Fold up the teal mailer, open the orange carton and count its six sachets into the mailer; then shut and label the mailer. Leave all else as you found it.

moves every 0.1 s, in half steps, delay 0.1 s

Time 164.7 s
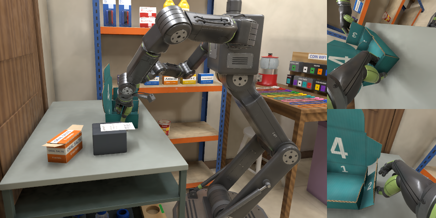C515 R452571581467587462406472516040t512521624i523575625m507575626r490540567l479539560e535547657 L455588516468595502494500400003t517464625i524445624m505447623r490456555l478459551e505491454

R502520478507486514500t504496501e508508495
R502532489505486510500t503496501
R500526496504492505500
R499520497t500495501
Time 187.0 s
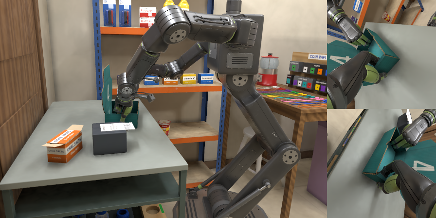C515 R453585568463591520492519402004t514535623i522553623m503555623r490541563l479539557e516545639 L455588516468595502494500400004t516465625i524446624m505448623r490456555l478459551e505491454

Ri498487494
R497500501497500501500r500500497l500500498
R499500502494500501500l500500498
R498500503493498500500r500501497l500500498
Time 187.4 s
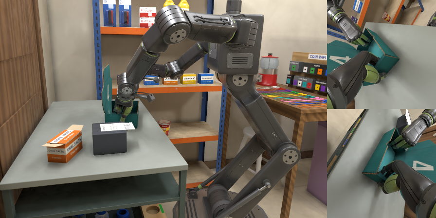C515 R453585568462591518493517402004t514536623i524553624m502556623r490541560l479540554e516545640 L455588516468595502494500400004t516465625i524446624m505448623r490456555l478459551e505491454

R498502503489496498500
R498502503487496499500r500501497l500501498
R498500503488496500500e508496517
R498500503491498499500
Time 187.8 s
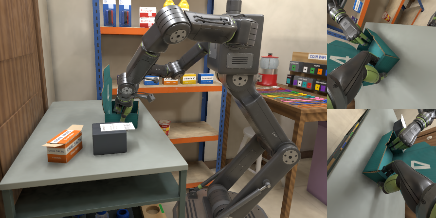C515 R453585569462592509496509400003t514537623i524554624m502556624r490542557l478541552e518546642 L455588516468595502494500400004t516465625i523446624m505448623r490456555l478459551e505491454

Rt505535481i496485493m503484491r500501499l500501499
hold
hold
R499506502495498497500t503529486i498487494m501488494
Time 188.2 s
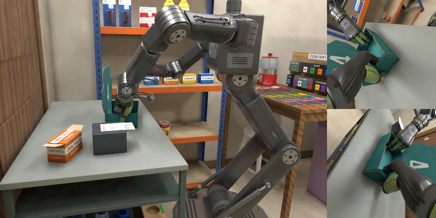C515 R453585569463593506497506400003t514537623i522555624m504556624r490543556l478542551e519545644 L455588516468595502494500400004t516465625i524446624m505448623r490456555l478459551e505491454

R498510503489496495500t502524489i499490495m501490495
R496512502486496496500t501521491i500491496m501492496
R497514501484494495500t501518493i500492497
R500516500488496492500t500516494i499492497m501492496
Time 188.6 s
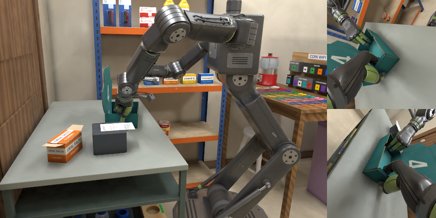C515 R453587569466594496501496400004t514537623i523556624m505557624r490543556l478542551e521546645 L455588517468595501494499400004t517465625i523446624m505448623r490456555l478459551e504490454

R500520500494498494500t500515495i498493498m501493497
R500526500t500515495i499494498
R500528500t503515495m499494498
R500528500m499495498
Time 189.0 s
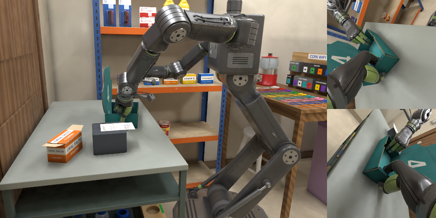C515 R453587569466594493502493400004t513536623i523555624m507556624r490544556l478542551e521546645 L455588517468595501494499400004t517465625i523446624m505448623r490456555l478459551e504491455

Rt503515495i499495498
hold
R500528500
R500526500t503518494i499494498m500494497 L507524497
R500514500498500496500t504523490i498491496m499491495 L504512498502500497500
R500502500497500498500t504524490 L500498500500500500500
R489500498498496499500t504524490m499490495 L494496498502494501500
